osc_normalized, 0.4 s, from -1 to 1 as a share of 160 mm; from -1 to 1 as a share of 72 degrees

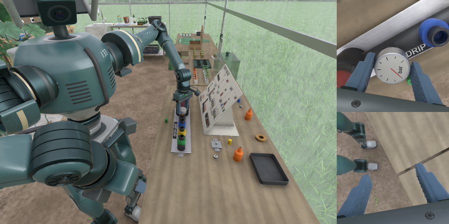R 381 -173 303, -6 43 -90, 99 16 1, 66. L 238 430 102, 0 0 -100, -30 -95 0, 52. Base. Camera 579 -326 648, -41 72 -56, 87 49 -1

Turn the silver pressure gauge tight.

[0.000, 0.000, 0.000, 0.000, 0.000, 0.000, -0.19, -0.003, -0.003, 0.000, 0.001, 0.000, -0.626, 0.27, 0.000, 0.000, 0.000]
